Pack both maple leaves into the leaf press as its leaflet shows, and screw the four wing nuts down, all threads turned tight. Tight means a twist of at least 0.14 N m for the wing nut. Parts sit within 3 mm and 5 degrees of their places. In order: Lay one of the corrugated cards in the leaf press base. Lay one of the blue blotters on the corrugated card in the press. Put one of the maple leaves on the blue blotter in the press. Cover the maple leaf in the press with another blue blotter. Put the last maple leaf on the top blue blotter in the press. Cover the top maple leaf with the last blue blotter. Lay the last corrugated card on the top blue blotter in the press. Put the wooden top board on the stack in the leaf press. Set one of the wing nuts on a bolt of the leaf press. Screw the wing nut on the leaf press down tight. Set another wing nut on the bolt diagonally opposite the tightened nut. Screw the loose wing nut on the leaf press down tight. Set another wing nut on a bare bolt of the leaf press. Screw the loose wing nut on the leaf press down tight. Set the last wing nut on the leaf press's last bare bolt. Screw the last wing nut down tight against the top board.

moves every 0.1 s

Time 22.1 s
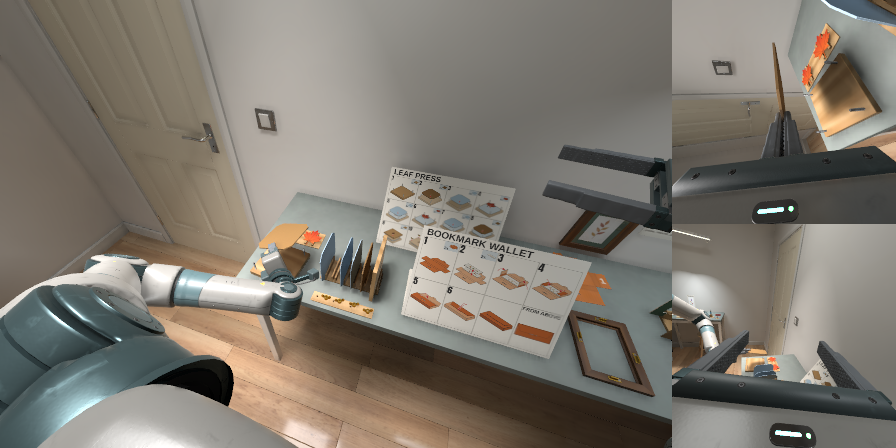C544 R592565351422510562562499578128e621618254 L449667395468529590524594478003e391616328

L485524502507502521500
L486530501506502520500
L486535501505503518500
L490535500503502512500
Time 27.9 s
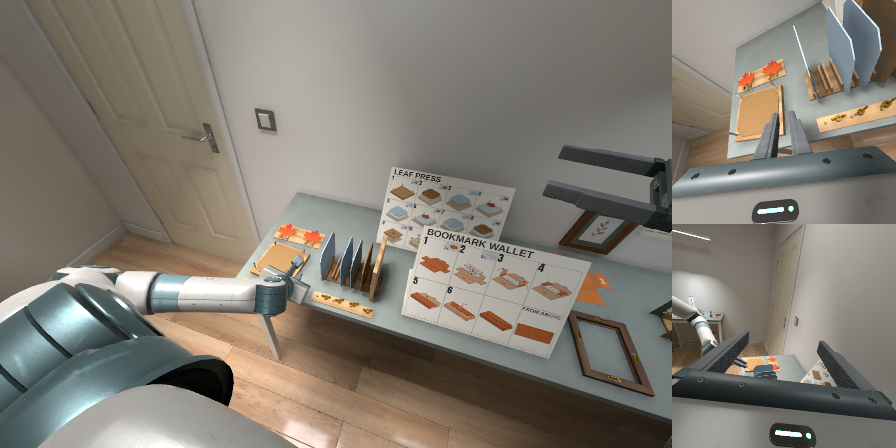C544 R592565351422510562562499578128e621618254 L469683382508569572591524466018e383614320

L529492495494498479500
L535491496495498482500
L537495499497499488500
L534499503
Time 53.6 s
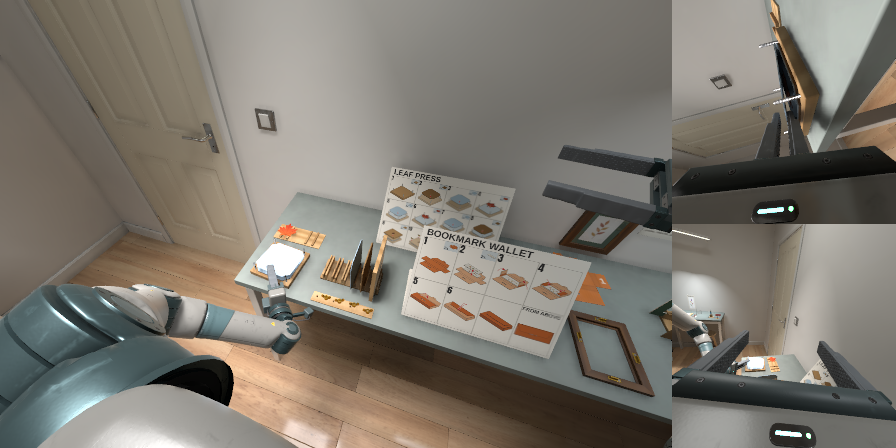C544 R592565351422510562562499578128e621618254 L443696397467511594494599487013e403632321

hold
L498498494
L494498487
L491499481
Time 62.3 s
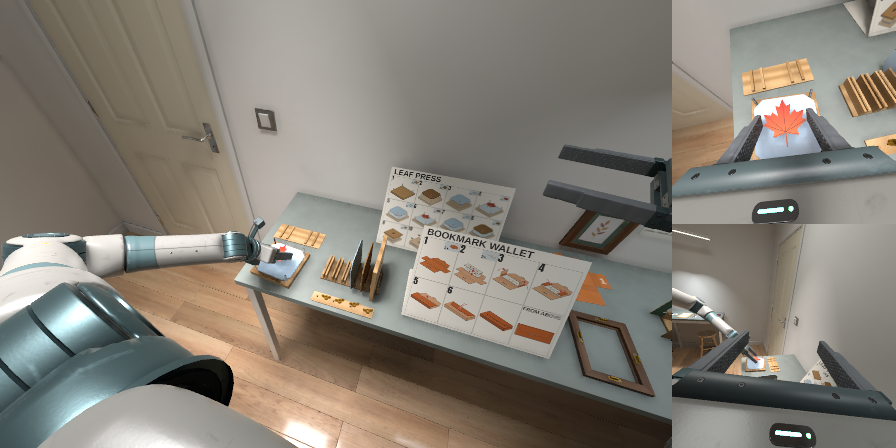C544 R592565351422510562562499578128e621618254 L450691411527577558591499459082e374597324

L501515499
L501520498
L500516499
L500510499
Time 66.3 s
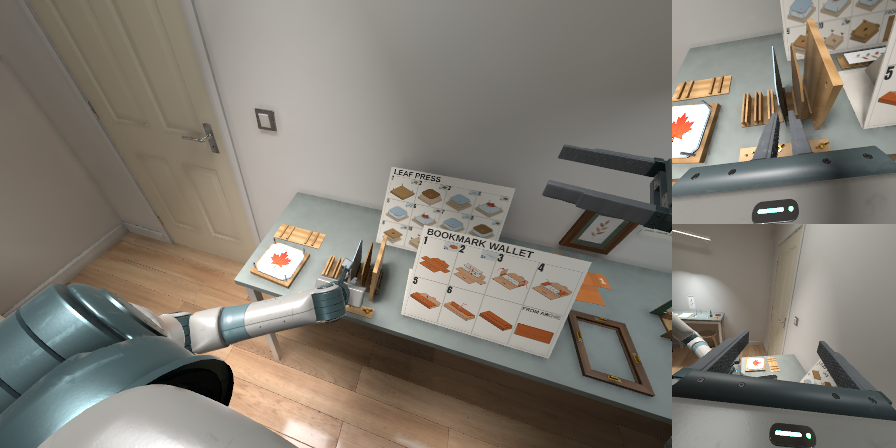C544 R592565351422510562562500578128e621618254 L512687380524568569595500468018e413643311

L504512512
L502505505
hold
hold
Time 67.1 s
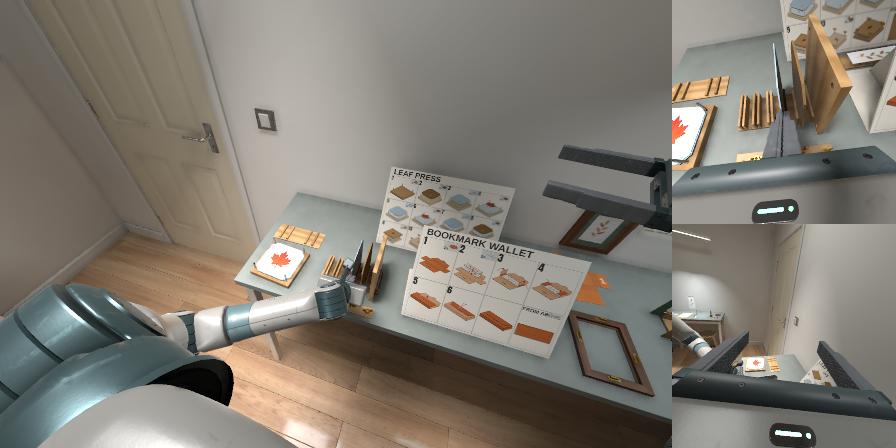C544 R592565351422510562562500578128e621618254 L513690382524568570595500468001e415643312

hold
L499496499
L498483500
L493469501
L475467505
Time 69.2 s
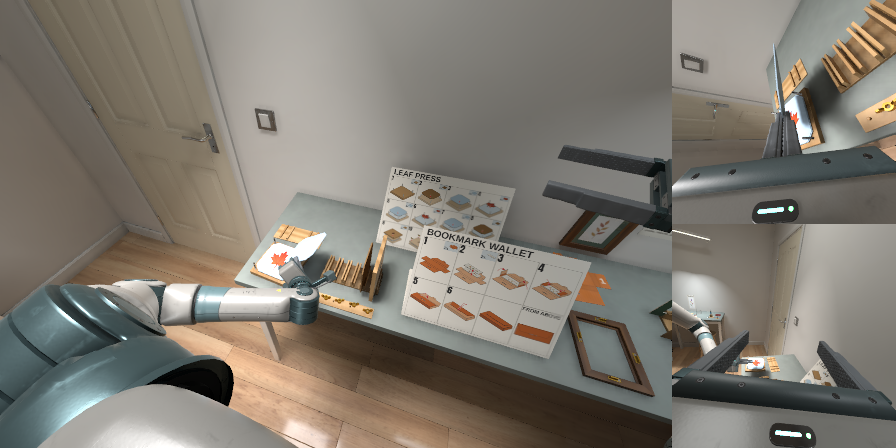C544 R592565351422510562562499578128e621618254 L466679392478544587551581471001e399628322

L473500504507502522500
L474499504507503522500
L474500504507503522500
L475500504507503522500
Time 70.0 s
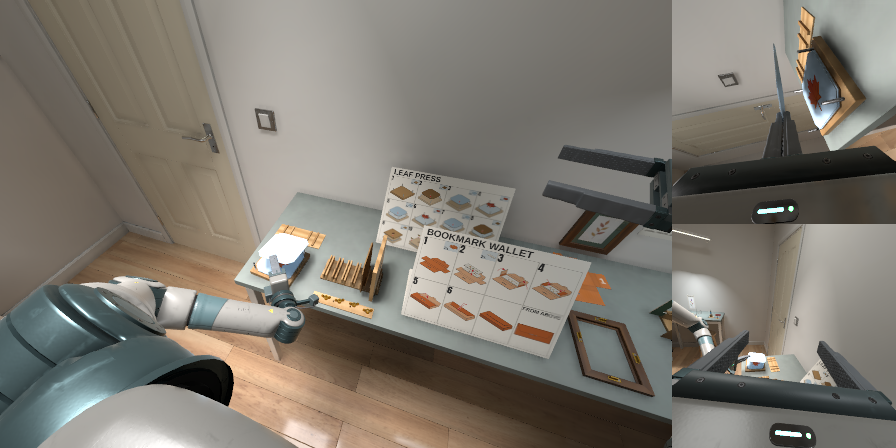C544 R592565351422510562562500578128e621618254 L446681396468514594499599485001e397626322

L483518502
L492515500
hold
hold
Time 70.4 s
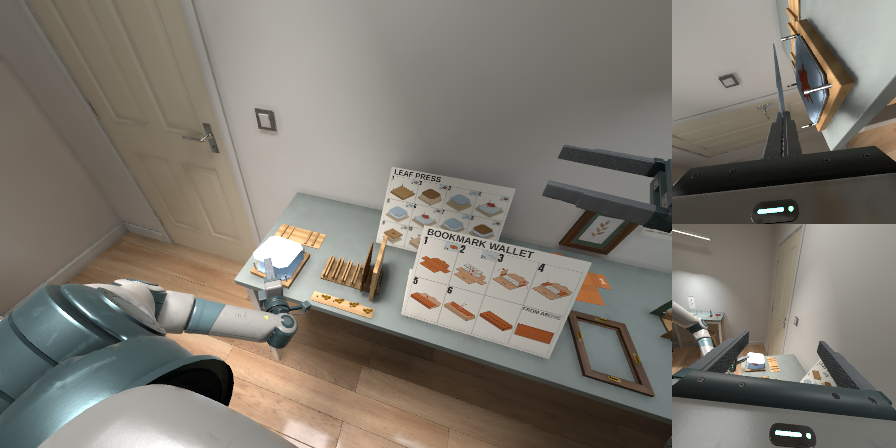C544 R592565351422510562562499578128e621618254 L442686397468510594494599487001e397628321

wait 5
L500498499
hold
hold
hold
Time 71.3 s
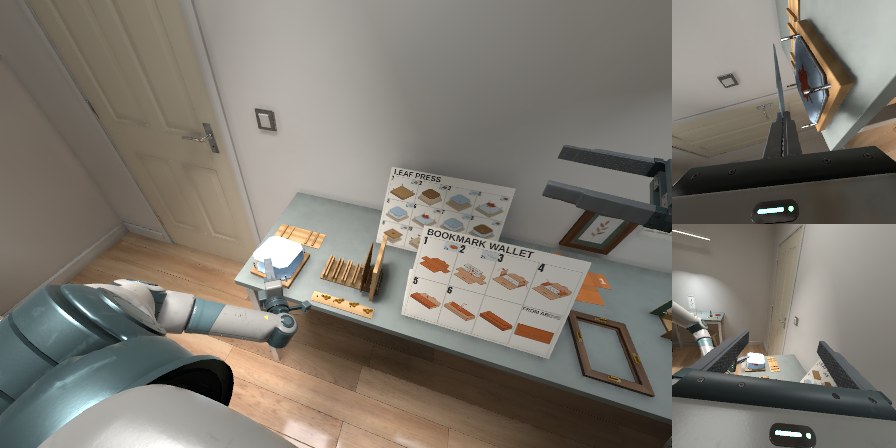C544 R592565351422510562562499578128e621618254 L442686397468511594494599487001e397627321

L501509499
L502519499
L502525498
L501521498
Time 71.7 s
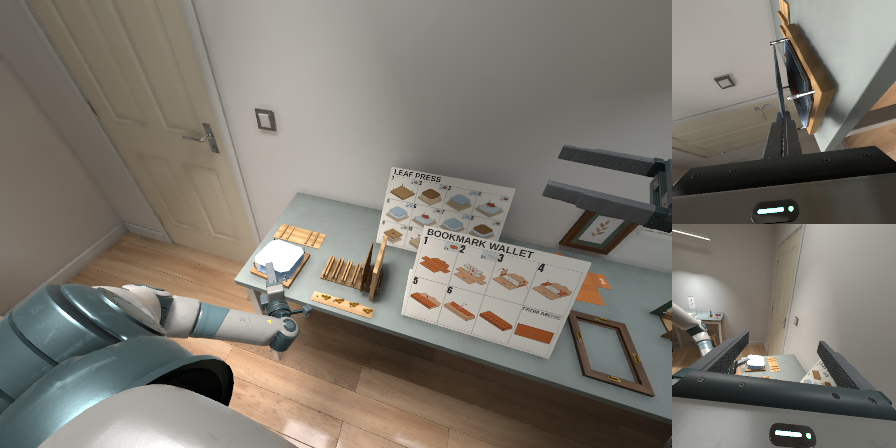C544 R592565351422510562562499578128e621618254 L443692397468510594494599487001e400630320

L500513498
L500505499499500500512
hold
L500499499
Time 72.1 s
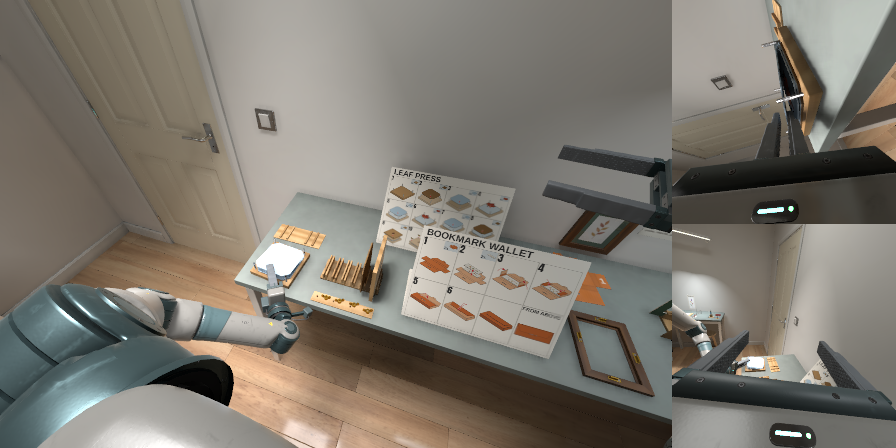C544 R592565351422510562562499578128e621618254 L443695397468511594494599486013e402632319

hold
L499499498
L496499491
L493499484
L491499479
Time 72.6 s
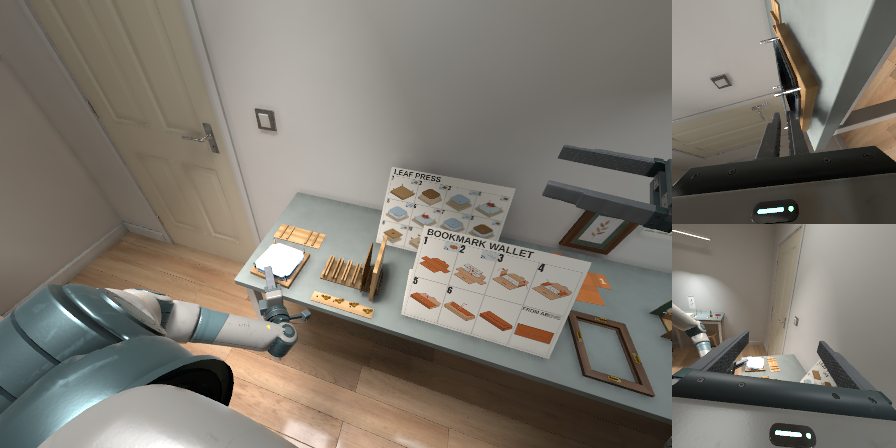C544 R592565351422510562562500578128e621618254 L441695394468511594494599486013e400632318

L491498479
L494499485
hold
L501502498
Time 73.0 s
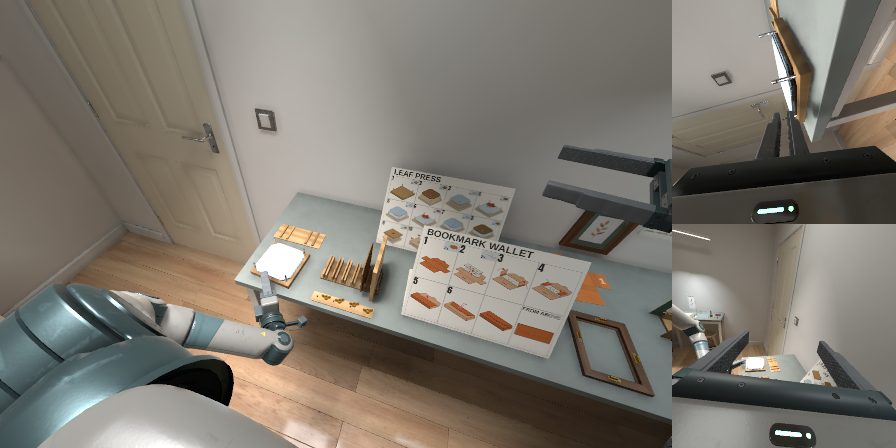C544 R592565351422510562562499578128e621618254 L439695390468511594494599486013e398631316

L502504501
L502503504
L503501506
L503499506
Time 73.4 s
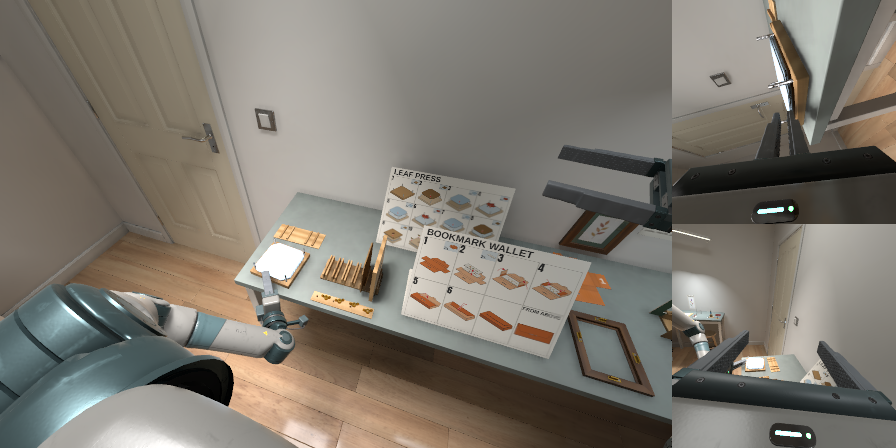C544 R592565351422510562562499578128e621618254 L440697391468511594494599486013e399632316

L503499506
L502499504
hold
hold
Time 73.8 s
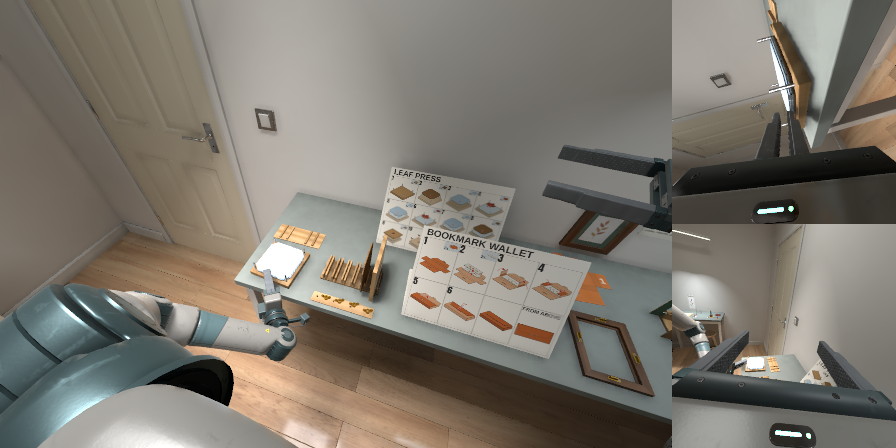C544 R592565351422510562562499578128e621618254 L441697393468511594494599486013e400632317

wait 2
L499490497
L500483494500500499500
L507480485499499494500
L516483476497498487500
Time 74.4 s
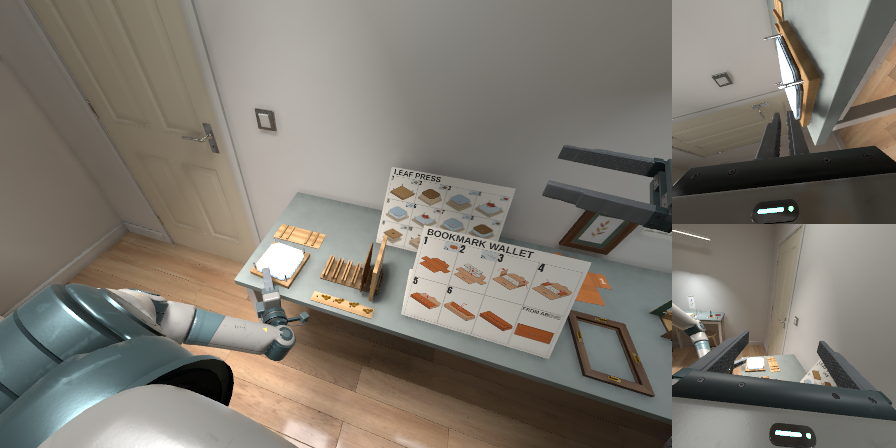C544 R592565351422510562562499578128e621618254 L441693392468512594495599486013e398630317

L525487474495498482500
L529490477494498480500
L533493482494497479500
L535494485494497479500
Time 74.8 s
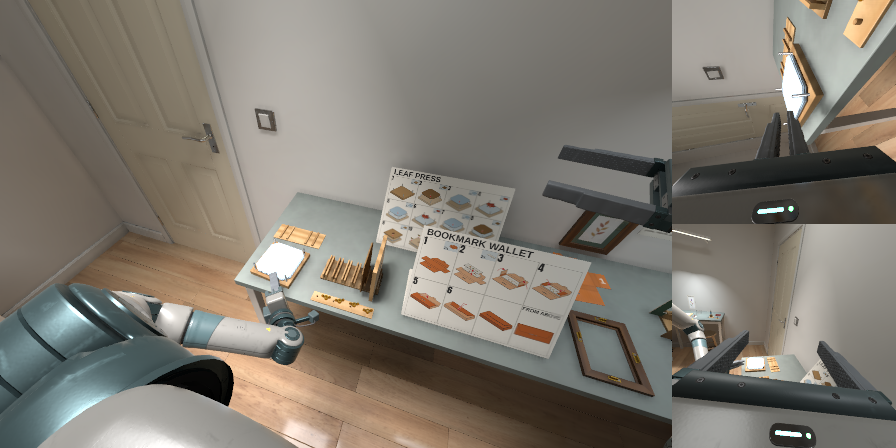C544 R592565351422510562562499578128e621618254 L451689383470527592520596479013e397631316

L536494486494497479500
L537494486494498479500
L537495487494498479500
L538495488494498479500
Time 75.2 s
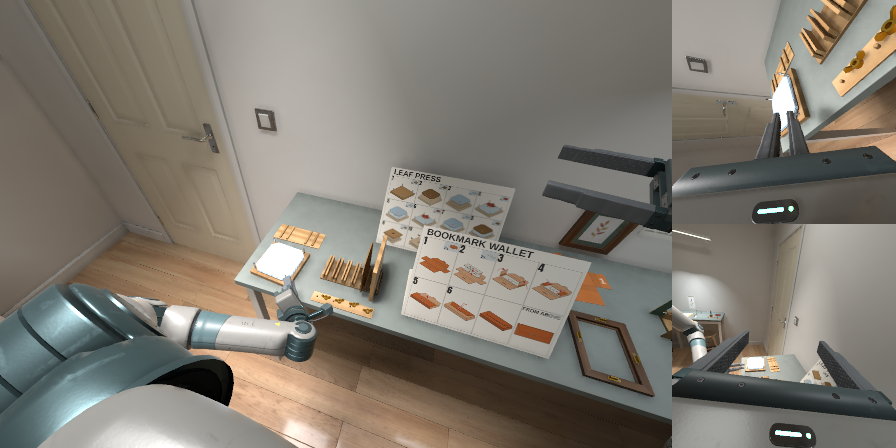C544 R592565351422510562562499578128e621618254 L464687378476541588544585473013e400633314

L538495488494497478500
L538495489494497478505
L539495490494498478500
L539495490494498479500
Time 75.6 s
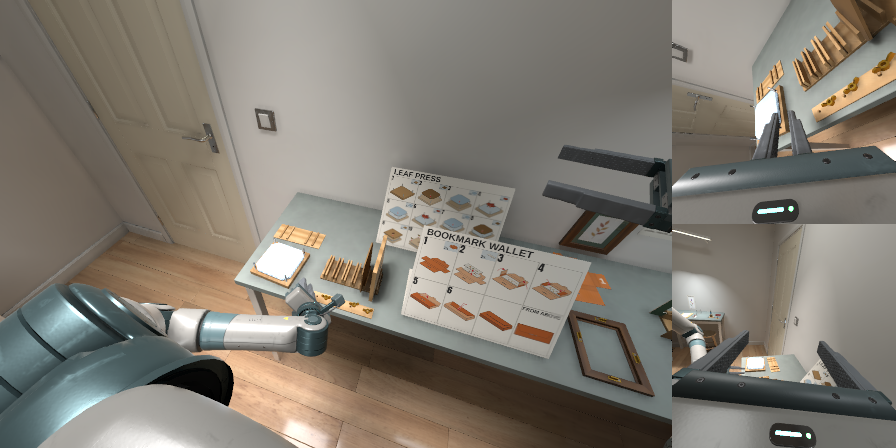C544 R592565351422510562562499578128e621618254 L476686375484552584564570469018e404637313

L539495490494498479500
L539495491494498479500
L539495492494498479500
L540495492493498478500
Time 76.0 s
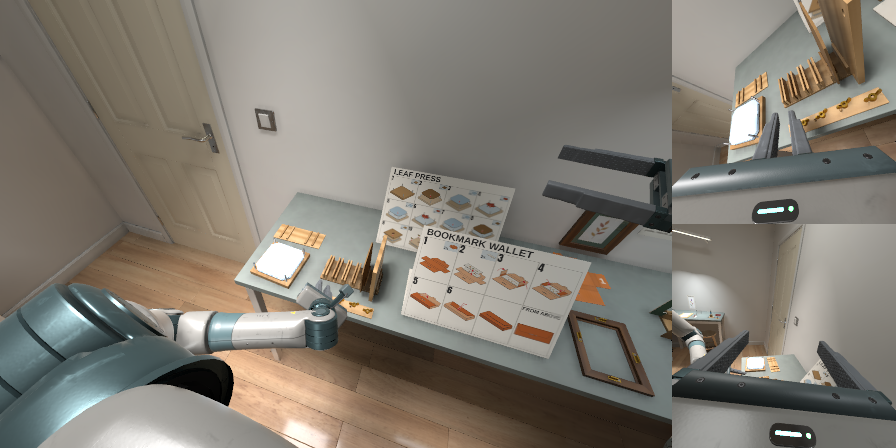C544 R592565351422510562562499578128e621618254 L492685372498561579582546466018e408640312

L540495492493498478500
L541494493494498478500
L541494495494497479500
L540494497494498479500
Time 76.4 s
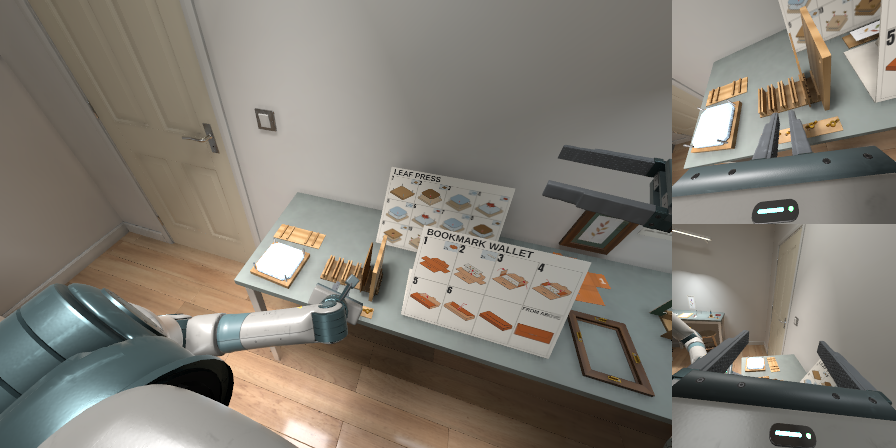C544 R592565351422510562562499578128e621618254 L506683370513566574592519467018e413643310

L537495501495498483500
L531495504496499487500
L520497504498499492500
L509498502e507503499
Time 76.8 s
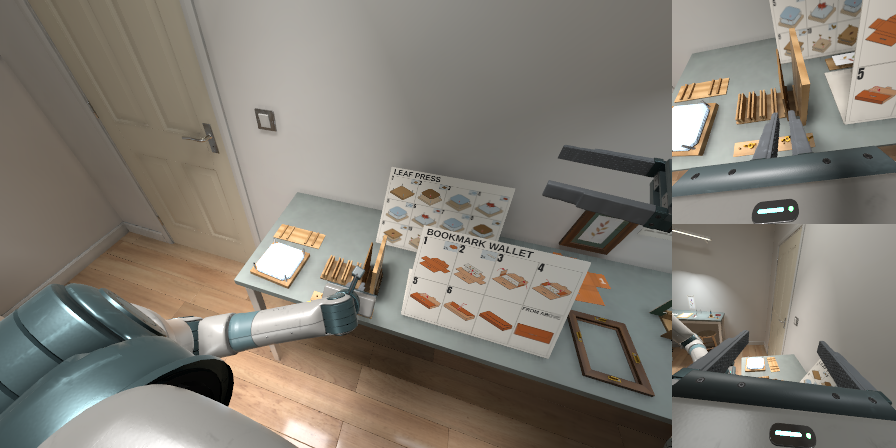C544 R592565351422510562562500578128e621618254 L517682371523567571595501468018e418645310

Le503502498
hold
hold
hold
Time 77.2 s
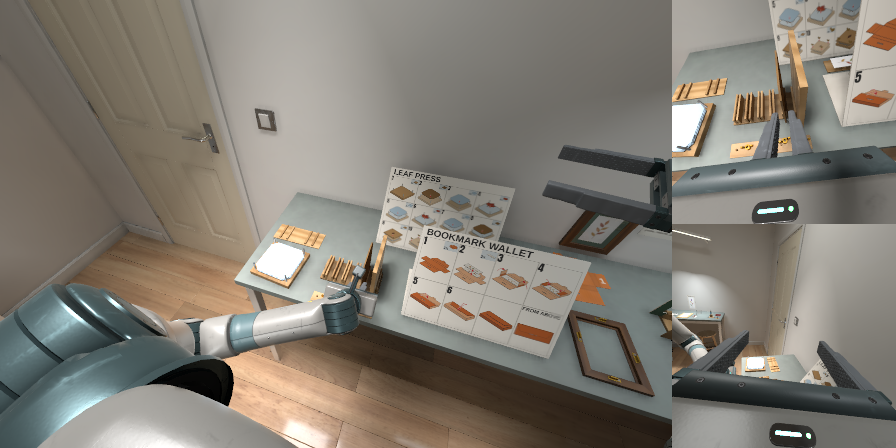C544 R592565351422510562562499578128e621618254 L518682371524567571595500468018e419646309

hold
hold
L499500500
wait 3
L503508508
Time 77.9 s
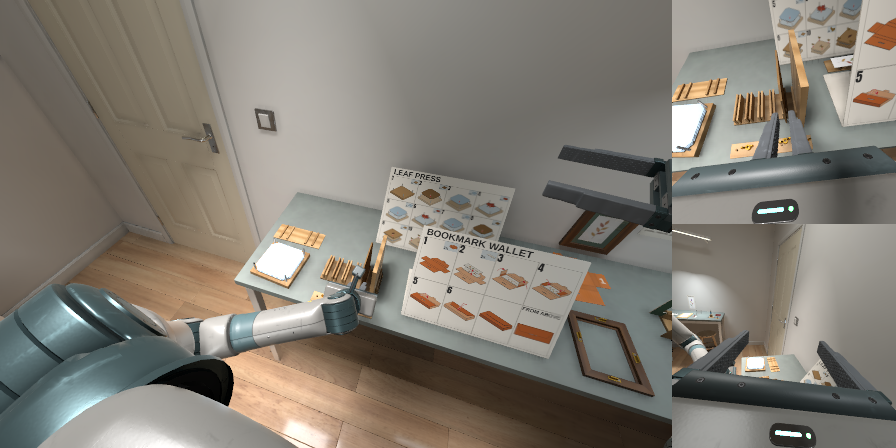C544 R592565351422510562562499578128e621618254 L518682371524567571595500468018e419646309

L506516517
L507520522
L507519520
L504512513
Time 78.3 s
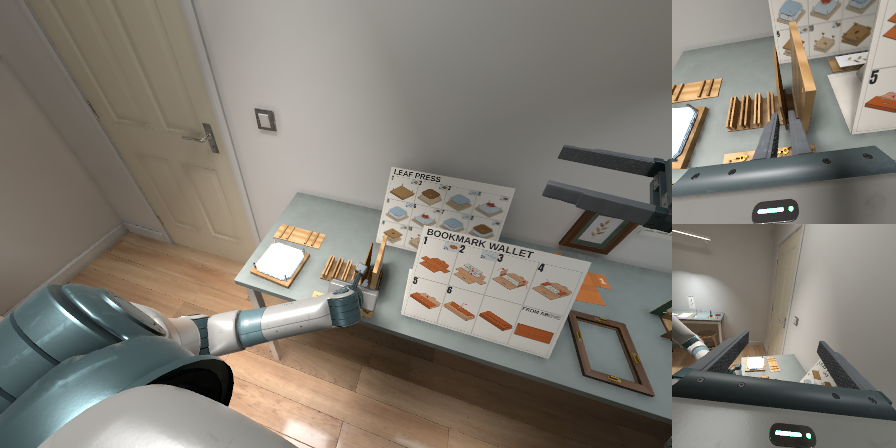C544 R592565351422510562562500578128e621618254 L520689378523567571595500468018e421646311

hold
hold
hold
hold
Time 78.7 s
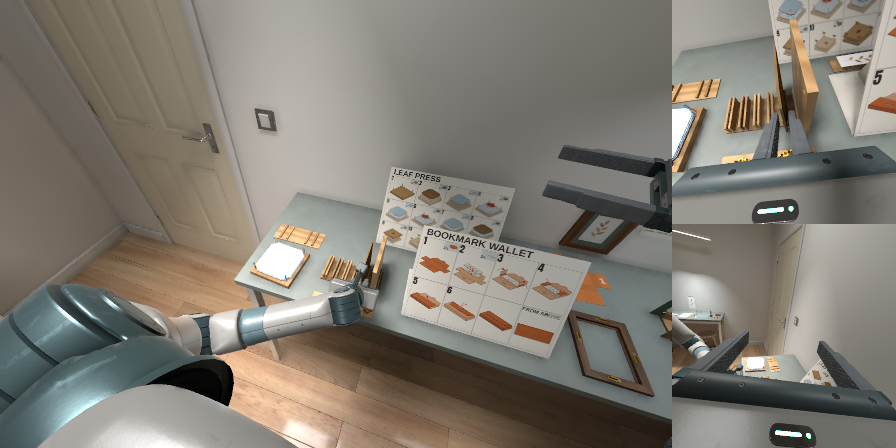C544 R592565351422510562562499578128e621618254 L521690380524567571595500468018e422646312

L500499499500501500482
hold
L500499499500500500500
hold
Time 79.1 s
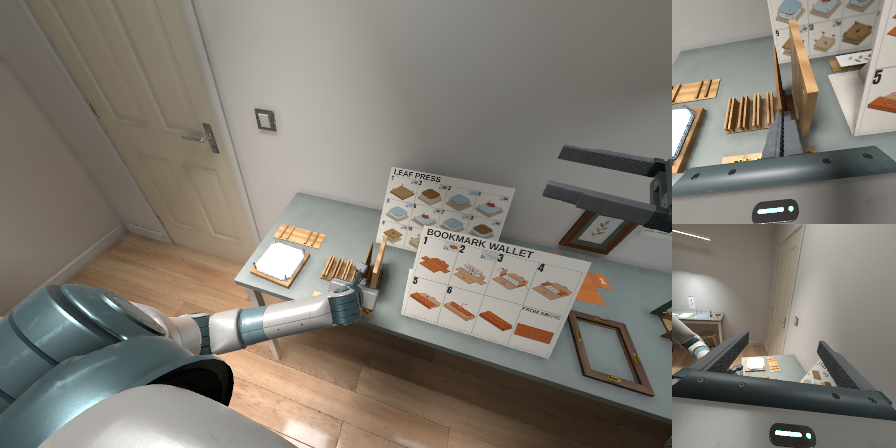C544 R592565351422510562562500578128e621618254 L521690379524567570595500468003e422646312

L499497499
L498483500
L493469501
L474467506e477486510
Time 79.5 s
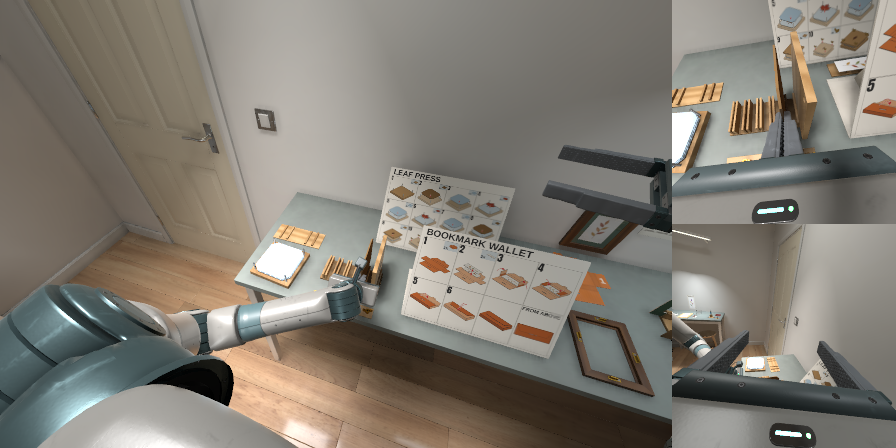C544 R592565351422510562562500578128e621618254 L520685379524567570595500468003e421645313

L453475510500500502500e459479508
L445486512502501507500
L447492511505502513500
L456497509506502519500
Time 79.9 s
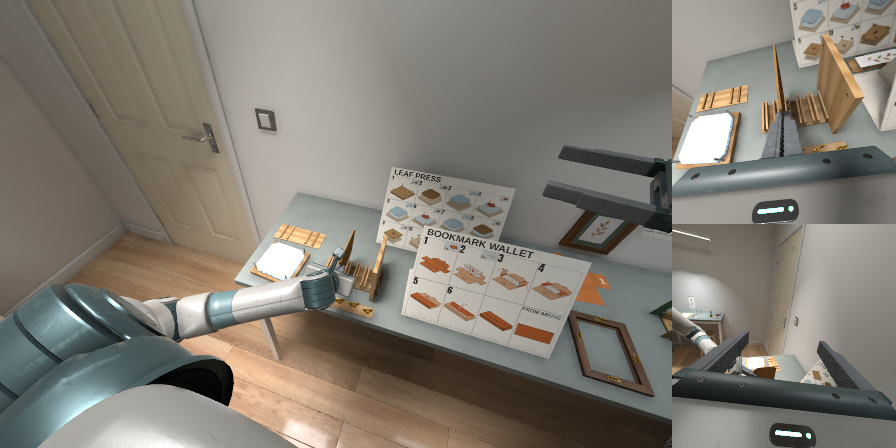C544 R592565351422510562562499578128e621618254 L502679384519567572594510466003e408637316

L463498508507502522500
L468498507507502523500
L469499506507503523500
L468499506507503523500
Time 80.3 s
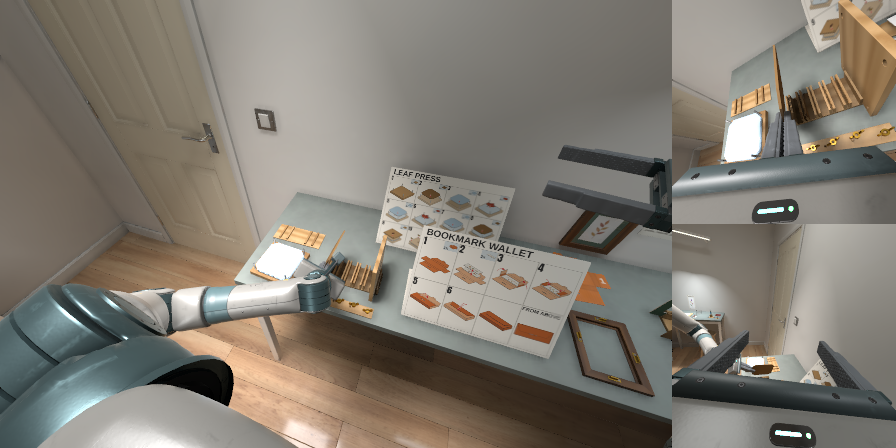C544 R592565351422510562562500578128e621618254 L490678387503563577585539465003e404633320

L468499506508503522500
L469499506508503522500
L469499506507502523500
L470499506507502523500
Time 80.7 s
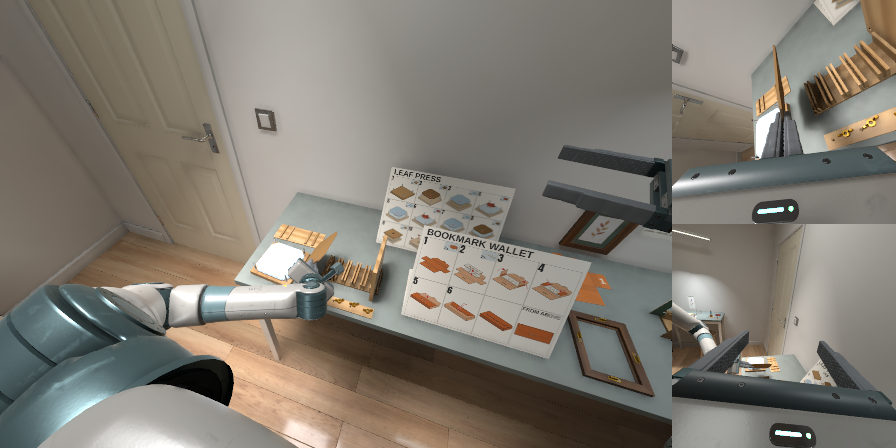C544 R592565351422510562562499578128e621618254 L480679389491556582572561467003e403630322

L470498506507502523500
L470499506507503522500
L470499506507503522500
L470499506507503522500
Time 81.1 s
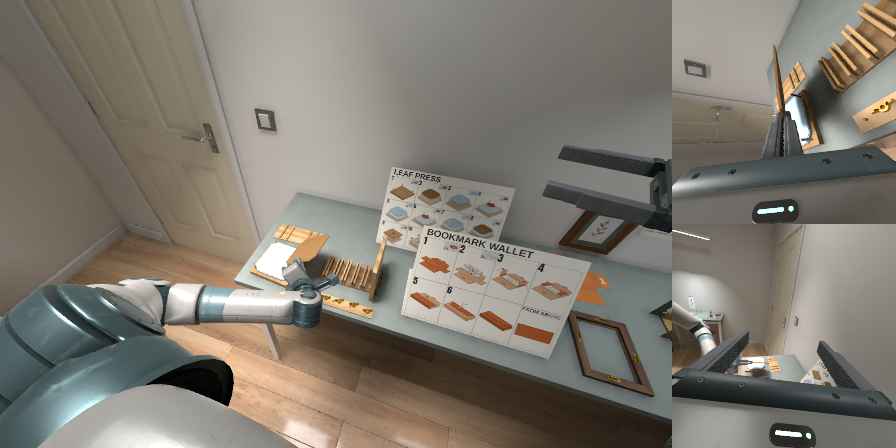C544 R592565351422510562562499578128e621618254 L468679392479543588548583471003e401628323

L470499506507503523500
L471499506507503523500
L471500505507503523500
L472500505508503522500
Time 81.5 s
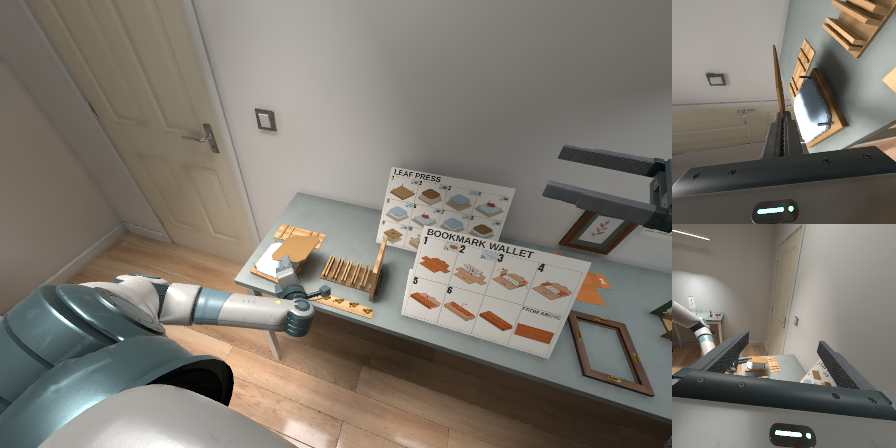C544 R592565351422510562562499578128e621618254 L459679394473530591525594477003e399627324

L471501505508502522500
L467504506507502521500
L464508506506502519500
L470515505503502512500
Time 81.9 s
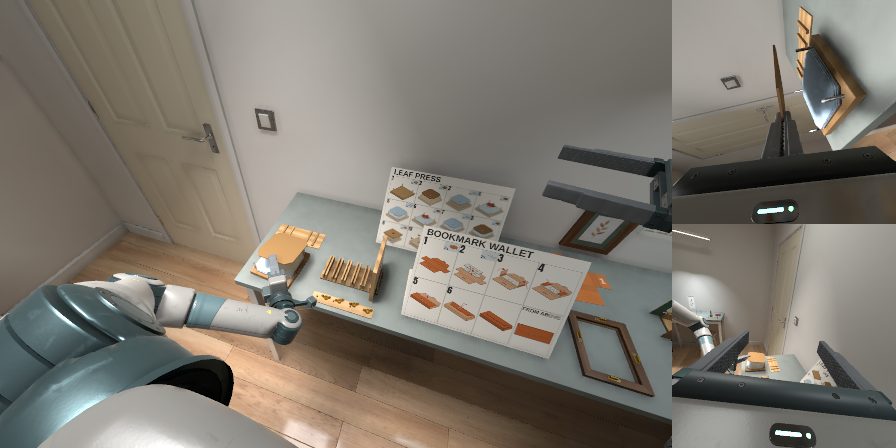C544 R592565351422510562562499578128e621618254 L447680396469514594499599485003e397625323

L481519503502501506500
L492514500
L498507499
hold
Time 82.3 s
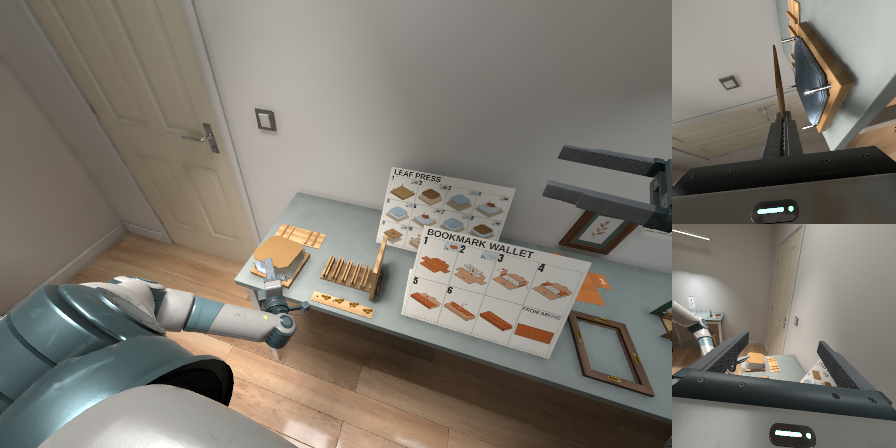C544 R592565351422510562562499578128e621618254 L443686397470510595493599487003e397626322

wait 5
L500498498
hold
hold
hold
L501509499
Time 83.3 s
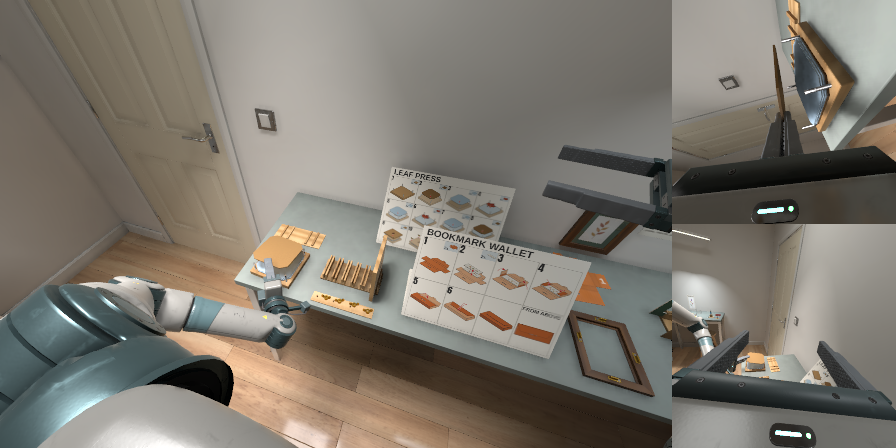C544 R592565351422510562562499578128e621618254 L442686397470511595494599487003e397626322

L501519499
L501523499
L501520498
L500512499
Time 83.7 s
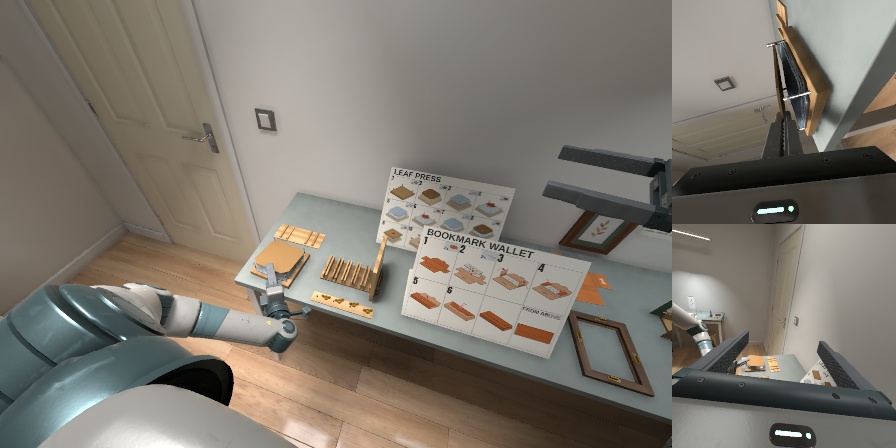C544 R592565351422510562562500578128e621618254 L443694397470510595493599487003e400630320

L500505498499500499510
hold
L500499499
hold
L500499498
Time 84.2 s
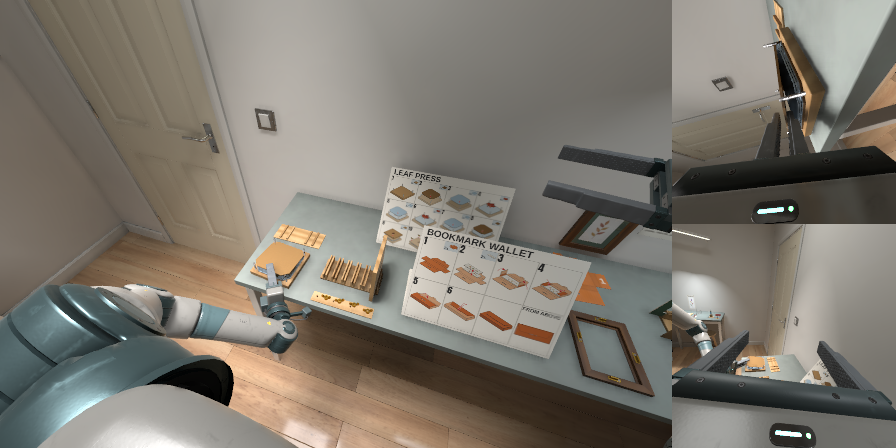C544 R592565351422510562562499578128e621618254 L443695397470511595494599486013e401631320

L496499491
L493499483
L490498478
L491498479
